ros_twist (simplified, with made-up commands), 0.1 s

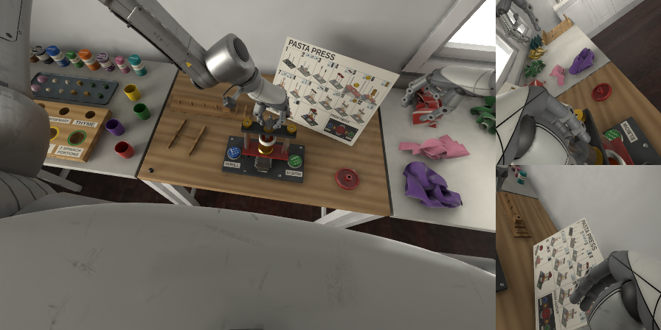R 525 -373 1153, 1 1 -100, 82 57 2, 37, tips 14 24 134, 25 77 135, 7 78 135, -11 43 71. L 494 -1 1061, 0 0 -100, -10 100 0, 23, tips 15 -31 134, 27 -69 136, 7 -70 136, -12 -46 60. Base. Head 9 66. Camera 114 7 1582, 40 6 -91, 15 -99 0

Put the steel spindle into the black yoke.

right_twist: {linear: {x: 0.000, y: 0.000, z: 0.000}, angular: {x: 0.00, y: 0.00, z: 0.00}}
right_gripper: {position: 0.038}
right_thumb: {thumb_x: 0.000, thumb_y: 0.000, thumb_z: 0.000}
right_index: {index_x: 0.000, index_y: 0.000, index_z: 0.000}
right_middle: {middle_x: 0.000, middle_y: 0.000, middle_z: 0.000}
right_ring: {ring_x: 0.000, ring_y: 0.000, ring_z: 0.000}
left_twist: {linear: {x: 0.000, y: 0.000, z: 0.000}, angular: {x: 0.00, y: -0.04, z: -2.07}}
left_gripper: {position: 0.021}
left_thumb: {thumb_x: 0.000, thumb_y: 0.000, thumb_z: 0.000}
left_index: {index_x: 0.000, index_y: 0.000, index_z: 0.000}
left_middle: {middle_x: 0.000, middle_y: 0.000, middle_z: 0.000}
left_ring: {ring_x: 0.000, ring_y: 0.000, ring_z: 0.000}
cmd_vel: {linear: {x: 0.000, y: 0.000}, angular: {z: 0.00}}
head: {pan: 0.00, tilt: 0.00}
